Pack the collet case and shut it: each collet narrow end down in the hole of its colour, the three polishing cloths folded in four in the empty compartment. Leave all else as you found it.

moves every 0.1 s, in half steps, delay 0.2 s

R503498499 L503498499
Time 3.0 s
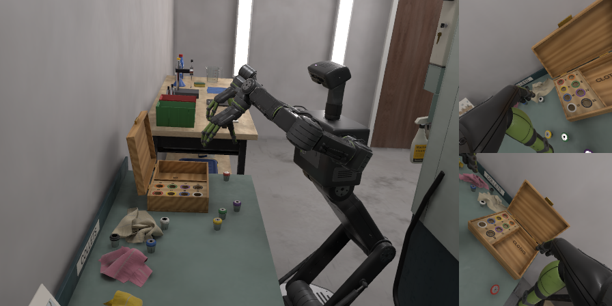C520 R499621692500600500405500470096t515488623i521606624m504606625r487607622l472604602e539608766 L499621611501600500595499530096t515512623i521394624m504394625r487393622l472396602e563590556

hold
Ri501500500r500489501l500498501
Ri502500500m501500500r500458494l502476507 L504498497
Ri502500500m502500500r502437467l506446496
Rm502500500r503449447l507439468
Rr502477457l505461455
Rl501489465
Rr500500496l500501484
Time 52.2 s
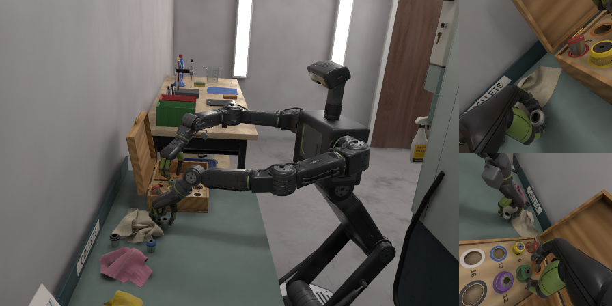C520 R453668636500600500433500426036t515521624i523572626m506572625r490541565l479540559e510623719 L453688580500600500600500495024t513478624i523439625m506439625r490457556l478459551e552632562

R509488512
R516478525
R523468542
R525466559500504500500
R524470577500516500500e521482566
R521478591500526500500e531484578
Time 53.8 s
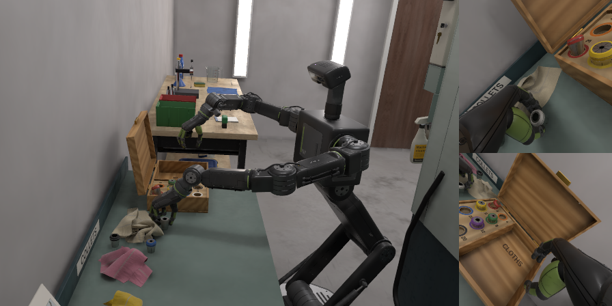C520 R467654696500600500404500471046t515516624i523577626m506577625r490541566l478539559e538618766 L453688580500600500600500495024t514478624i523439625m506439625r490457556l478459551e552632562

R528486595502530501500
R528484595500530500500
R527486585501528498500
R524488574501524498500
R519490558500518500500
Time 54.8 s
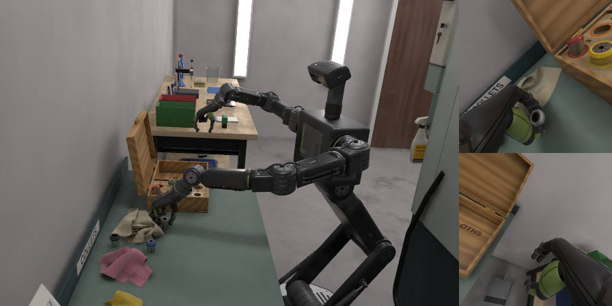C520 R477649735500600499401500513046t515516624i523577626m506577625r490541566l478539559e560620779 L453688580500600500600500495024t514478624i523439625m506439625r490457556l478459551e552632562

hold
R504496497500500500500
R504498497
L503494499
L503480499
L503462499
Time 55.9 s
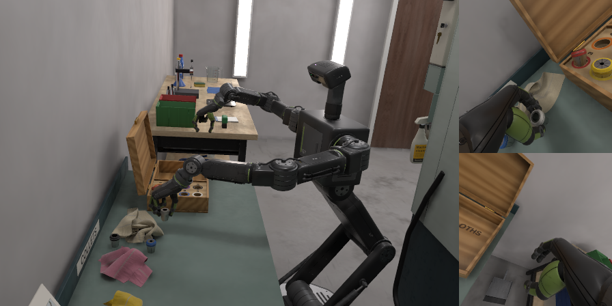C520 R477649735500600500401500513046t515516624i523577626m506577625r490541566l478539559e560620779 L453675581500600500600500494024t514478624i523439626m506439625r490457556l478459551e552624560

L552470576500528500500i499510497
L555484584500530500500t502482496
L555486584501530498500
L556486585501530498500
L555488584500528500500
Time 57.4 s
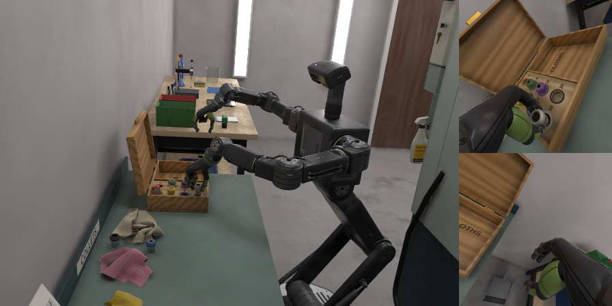C520 R477649735500600500401500513046t515516624i523577626m506577625r490541566l478539559e560620779 L479673623501600500589499454024t514478624i524439626m506439625r490457556l478459551e555624556

L502496496t503482496
hold
L501496494
hold
hold
L503498499
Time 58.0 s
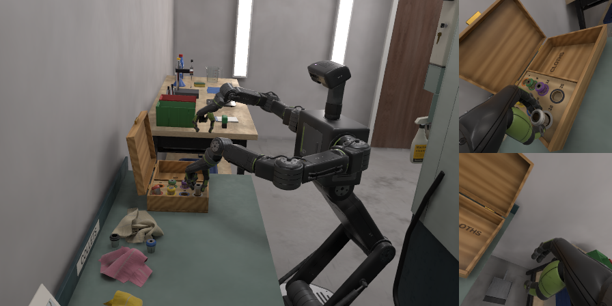C520 R477649735500600500401500513046t515516624i523577626m506577625r490541566l478539559e560620779 L479673622500600500589500454024t514478624i524439626m506439625r490457556l478459551e555624556

L502502501
L501508503
L502512501
L503512499
L503506499
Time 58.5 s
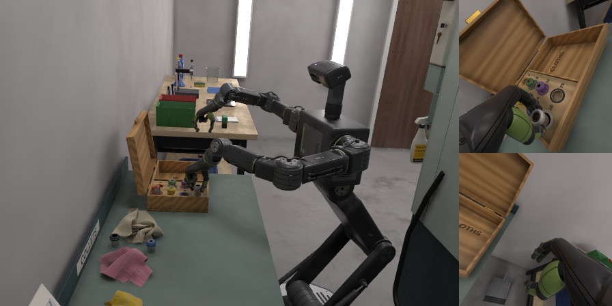C520 R477649735500600500401500513046t515516624i523577626m506577625r490541566l478539559e560620779 L479674622500600500589500454024t514478624i524439626m506439625r490457556l478459551e555625556

hold
L503498499
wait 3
L504498500
hold
hold
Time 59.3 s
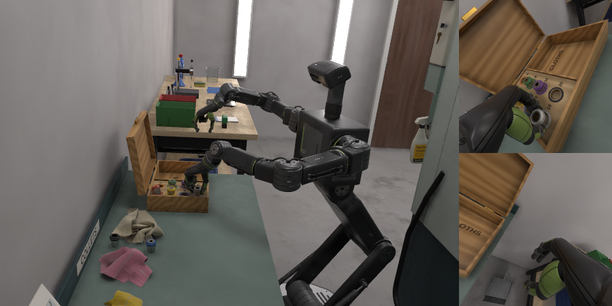C520 R477649735500600500401500513046t515516624i523577626m506577625r490541566l478539559e560620779 L479676622500600500589500454024t514478624i524439626m506439625r490457556l478459551e555626556

L503496499
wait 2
L504498497t501491498i499505498m500504498
L506498497t500501500i500501500m500501500
Lt500502500i500498500m500498500
L505496498t500504500i500496500m500496500
L505494498t500505500i500489500m500490500r500501502l500501502
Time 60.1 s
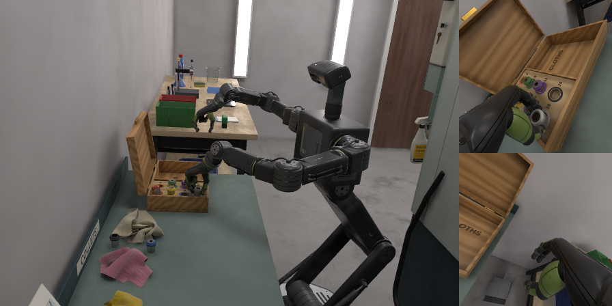C520 R477649735500600500401500513046t515516624i523577626m506577625r490541566l478539559e560620779 L479676622500600500589500454027t514480624i525438626m506438625r490457556l478459551e555626556

Lt501504500i499489499m500489500r500503503l501503503
L503492499t501498500i499494500m500494500r500502506l500502505
L503488499t501495500r500501504
L503482499i500501500l500500502
L503476499r500500502l501500502
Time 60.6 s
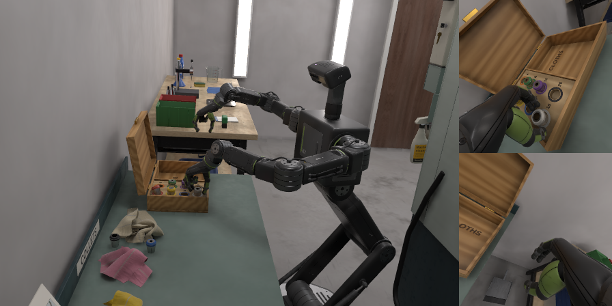C520 R477649735500600500401500513046t515516624i523577626m506577625r490541566l478539559e560620779 L480674622500600500589500454039t515481624i524427626m506427625r490460561l478461556e555625556

L503460499r500500502
L503448499r500500502
L503464499r500500502l500500502
L503486499r500500502
Lr500500502
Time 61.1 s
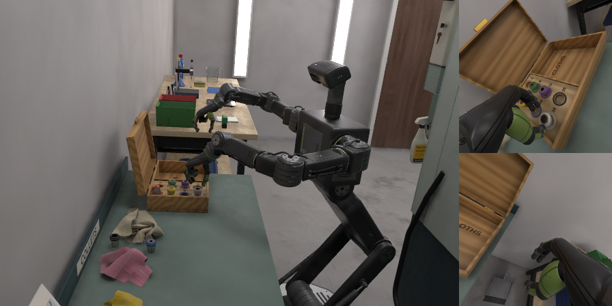C520 R477649735500600500401500513046t515516624i523577626m506577625r490541566l478539559e560620779 L480665622500600500589500454036t515479624i524428625m506428625r490460564l479461558e555621556

hold
B501500500
B507500500
B519500500
B533500500
B542500500
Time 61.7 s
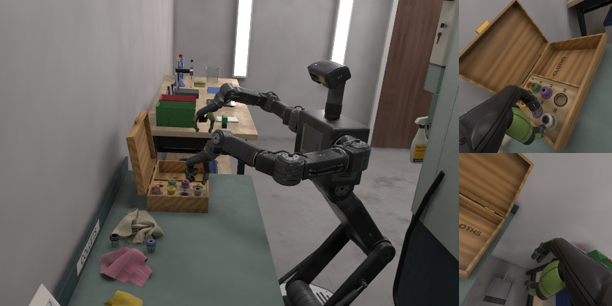C520 R476649735499600500401500513046t515516624i523577626m506577625r490541566l478539559e556620778 L479665622500600500589500454036t515479624i524428625m506428625r490460566l478461559e551621555

B546500501
B545500501
B537500500
B526500500
B512500500
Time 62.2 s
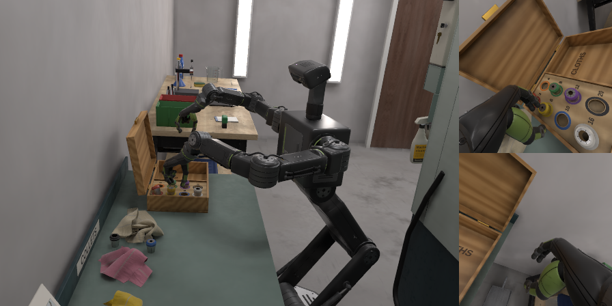C520 R452650727501600500401501513046t515516624i523577626m506577625r490541566l478539559e534620771 L455666614501600500589499454036t515479624i524428625m506428625r490460566l478461559e529621548

hold
hold
hold
hold
hold
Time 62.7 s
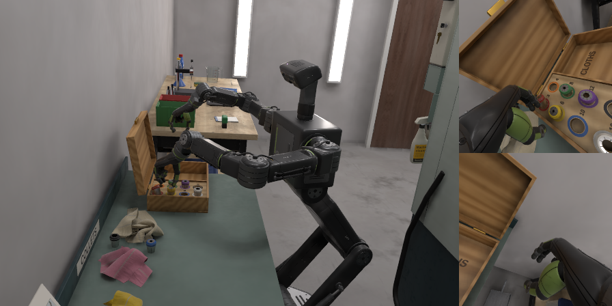C520 R450649727499600500401499513046t515516624i523577626m506577625r490541566l478539559e532620770 L453665614500600500589500454036t515479624i524428625m506428625r490460566l478461559e527620547

hold
hold
hold
hold
L490500506500506500500t500502500i500498500m500498500
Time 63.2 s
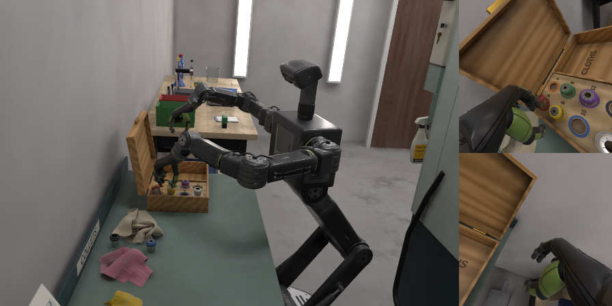C520 R448649726500600500401500513046t515516624i523577626m506577625r490541566l478539559e532620770 L452665613501600500589499454036t515479624i524428625m506428625r490460566l478461559e527621547

L476502514500510500500t500507500i500493500m500493500
L469502520500512500500
L470500522502516501500e478500536
Re500498500 L472500521501516503500e483464536
L484498509e489454524
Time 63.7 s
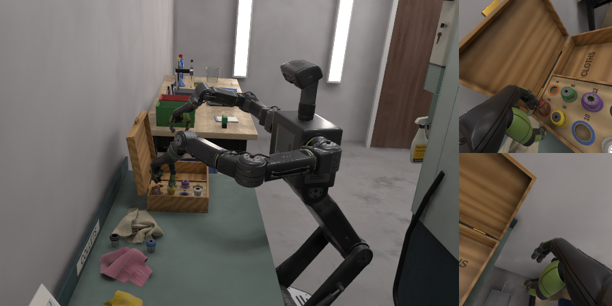C520 R448649726500600500401500513046t515516624i523577626m506577625r490541566l478539559e532620770 L446666617501600500585499447048t515485624i524422625m506421625r490460566l478461559e523621554

Le498478508
hold
hold
L501498498
hold
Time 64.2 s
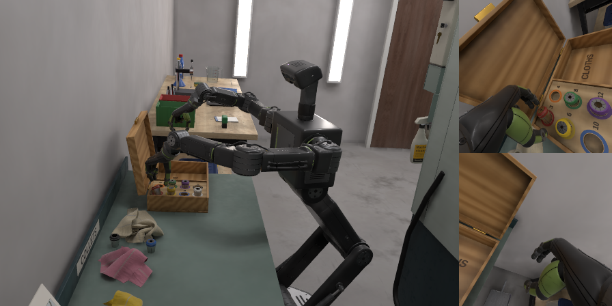C520 R449649726500600500401500513046t515516624i523577626m506577625r490541566l478539559e531620770 L443666619500600500582500443050t515485624i524421625m506421625r490460566l478461559e522615556

L502498501
L494504506500494500500
L485512510500488500500
L486518508500490500500
L493522505500494500500
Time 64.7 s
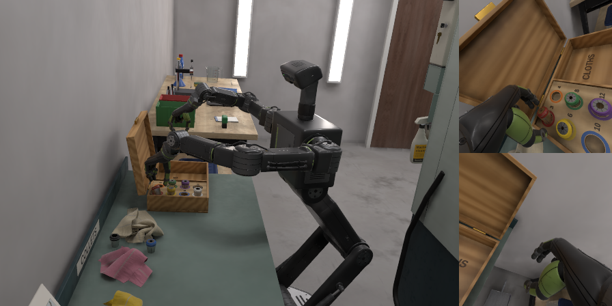C520 R449649726500600500401500513046t515516624i523577626m506577625r490541566l478539559e531620770 L442667620500600500584500445050t515485624i524421625m506421625r490460566l478461559e520616559

L499526502
L503528499
L503520499
L504514497
Lm500498501
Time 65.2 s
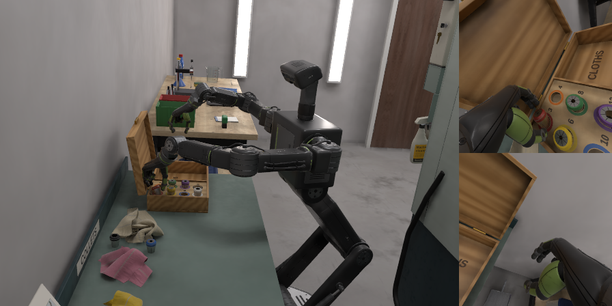C520 R449649726500600500401500513046t515516624i523577626m506577625r490541566l478539559e531620770 L439674621500600500586500449049t515485624i524421625m506422625r490460566l478461559e519619560

Lm500497502
L502510496m500496502
Lm500495502
hold
L505510496m500494502
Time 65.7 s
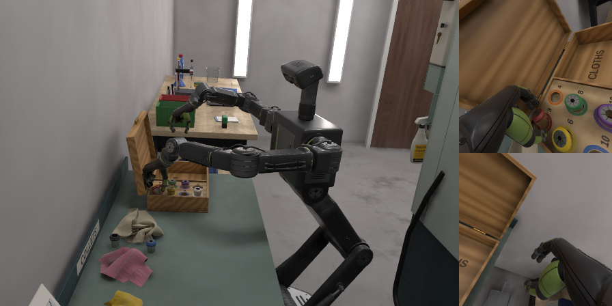C520 R449649726500600500401500513046t515516624i523577626m506577625r490541566l478539559e531620770 L440674622499600501586501449048t515486624i524421625m507424624r490460566l478461559e520619560

L506510494m500493502
L508510493
L508510493m499493503
L508510493
L507510492
L507510492
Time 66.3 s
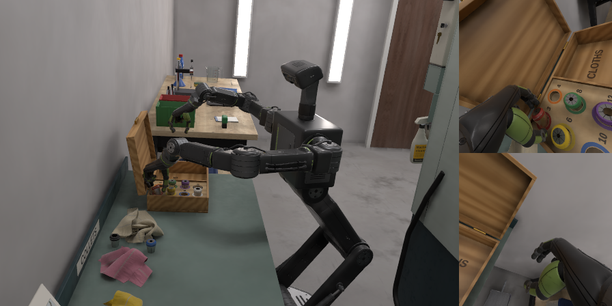C520 R449649726500600500401500513046t515516624i523577626m506577625r490541566l478539559e531620770 L441674621498600501586502449050t515486624i524421625m506420626r490460566l478461559e520619559

L506504494
hold
L503502495m500498500
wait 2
L503502495m499499500
L506502494m499500499
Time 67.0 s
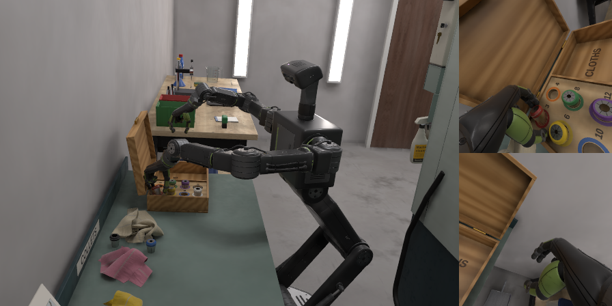C520 R449649726500600500401500513046t515516624i523577626m506577625r490541566l478539559e531620770 L441675620500600500586500449051t515486624i524421625m507418626r490460566l478461559e520619558

L507502492
L507500492
L506498494m500501500
L506498494
L507498495i500502500
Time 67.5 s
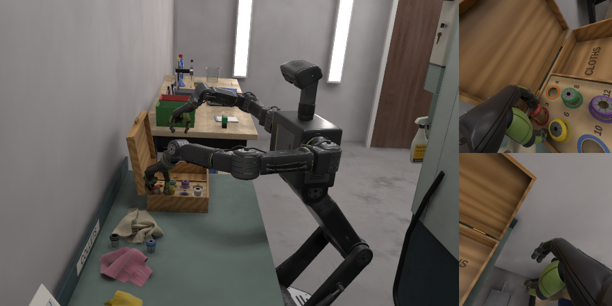C520 R448649726500600500401500513046t515516624i523577626m506577625r490541566l478539559e531620770 L442675619500600500586500449052t515486624i524419625m506419625r490460566l478461559e521619557

L507498495m500502500
L506498497
L505498496
L504498497
hold
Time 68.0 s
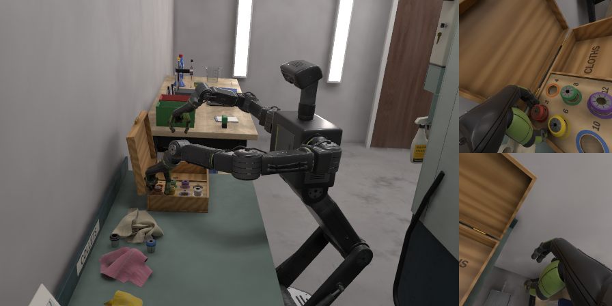C520 R448649726500600500401500513046t515516624i523577626m506577625r490541566l478539559e531620770 L443675618500600500586500449050t515486624i524421625m506421625r490460566l478461559e522619556

hold
L502494501
L502488501t499500500
L500474500
L503462499500498500500
L515454490500494500500
L531454476500490500500
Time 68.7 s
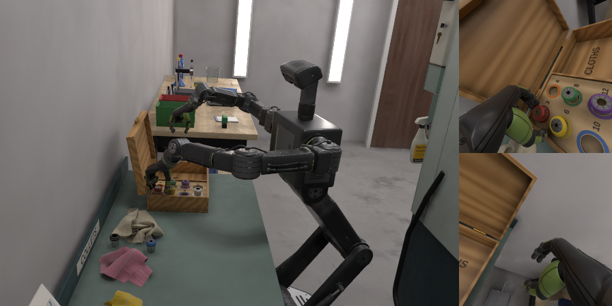C520 R448649726500600500401500513046t515516624i523577626m506577625r490541566l478539559e531620770 L443672618500600500586500449050t515486624i524421625m506421625r490460566l478461559e522617556

L549466456499482502500
L557480437500474500500t501500500
L544488419502472501500
L524494410500474500500
L509498407501474498500
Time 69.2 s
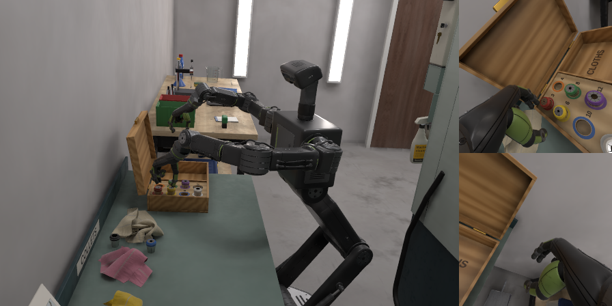C520 R449649726500600500401500513046t515516624i523577626m506577625r490541566l478539559e531620770 L452664610500600499592500461050t515486624i524421625m506421625r490460566l478461559e529610546

L506498405501474498500
L507498404500476500500
L507498404500476500500
L506498405500474500500
L504502404500476500500
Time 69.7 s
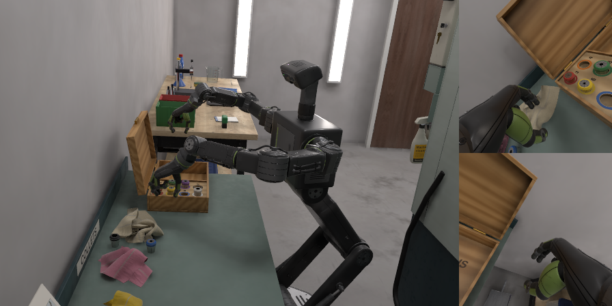C520 R448649726500600500401500513046t515516624i523577626m506577625r490541566l478539559e531620770 L455663582500600500599500487050t515486624i524421625m506421625r490460566l478461559e542610531

L500508404498482499500
L493516408498490499500e519506485
L488520416
L486522424499498502500
L490530447
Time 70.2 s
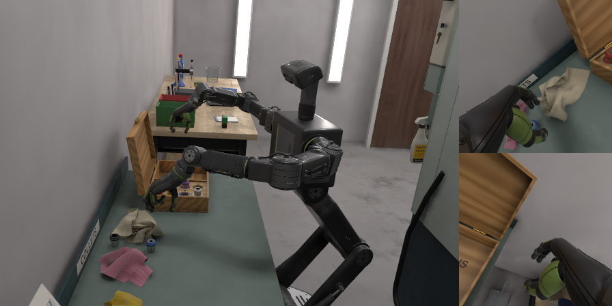C520 R449649726500600500401500513046t515516624i523577626m506577625r490541566l478539559e532620770 L453666556501600500600499504050t515486624i524421625m506421625r490460566l478461559e548612526

L496532466
L500528484500500500500
L501520494
L502510501
hold
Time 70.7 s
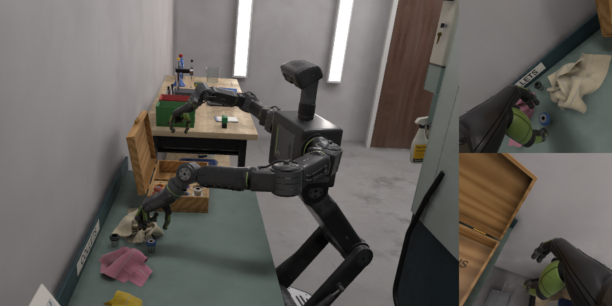C520 R449649726500600500401500513046t515516624i523577626m506577625r490541566l478539559e532620770 L451674546500600500600500504050t515486624i524421625m506421625r490460566l478461559e548617525

hold
L503498499
L501500498
L497508494
L491518488
L487528486
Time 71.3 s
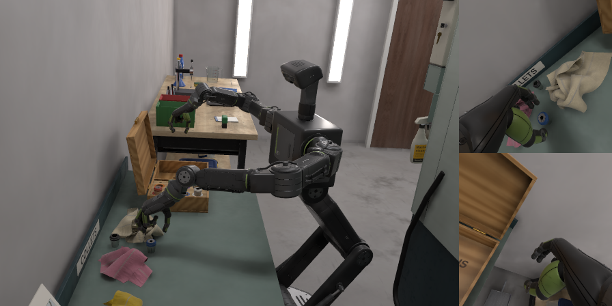C520 R449649726500600500401500513046t515516624i523577626m506577625r490541566l478539559e532620770 L451676546500600500600500504050t515486624i524421625m506421625r490460566l478461559e548617525

L491534488
L496536491
L500536496
L501528498
L503518499
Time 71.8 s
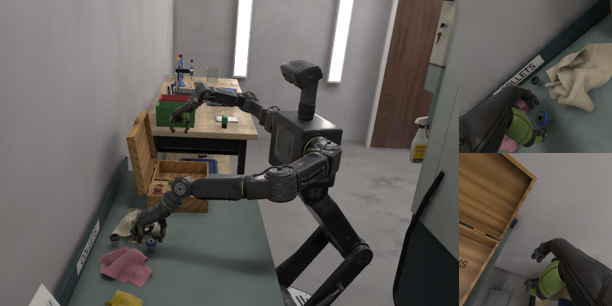C520 R448649726500600500401500513046t515516624i523577626m506577625r490541566l478539559e532620770 L448686543500600500600500504050t515486624i524421625m506421625r490460566l478461559e545622527

L503508499
hold
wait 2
Lt500495500i500505500m500505500
hold
Lt500495500i500505500m500505500
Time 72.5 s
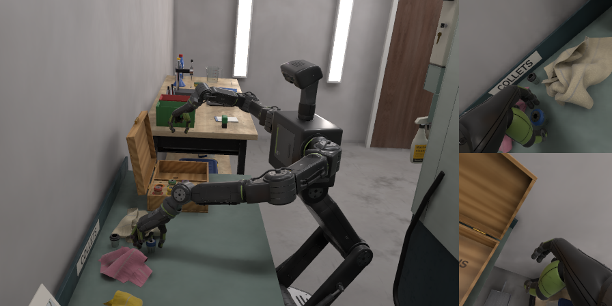C520 R449649726500600500401500513046t515516624i523577626m506577625r490541566l478539559e532620770 L448688543500600500600500504048t515485624i524422625m506422625r490460566l478461559e545624527

Lt500496500i500505500m500505500
Lt500496500i500505500m500505500
Lt500496500i500505500m500505500
Lt500496500i500505500m500505500
Lt499501500i500505500m500505500
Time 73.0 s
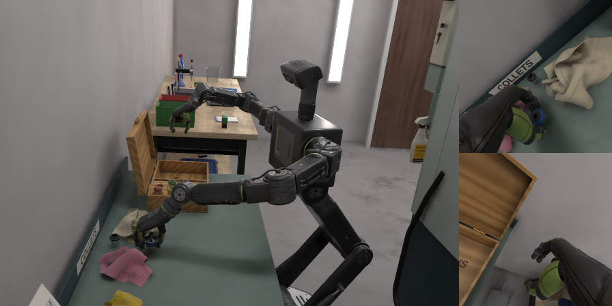C520 R449649726500600500401500513046t515516624i523577626m506577625r490541566l478539559e532620770 L448688543500600500600500504033t516478625i524431625m506431625r490460566l478461559e545624527

Li500505500m500505500
Li500506500m500505500
Lt500501500i500501500m500505500
Lm500505500
Lt500497500i499502500m500501500
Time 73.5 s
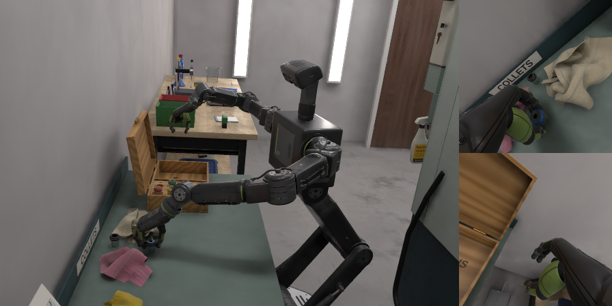C520 R448649726500600500401500513046t515516624i523577626m506577625r490541566l478539559e532620770 L448688543500600500600500504027t515480625i524437626m506438626r490460566l478461559e545624527

Lt501490499i499506499m500502499r500500499
Lt501487497i499507498m500503497r500500497l501500497
Lt501489498m500504498
Lt501489498m500505498r500500497
Lt501487498i499507498r500500497l501499497
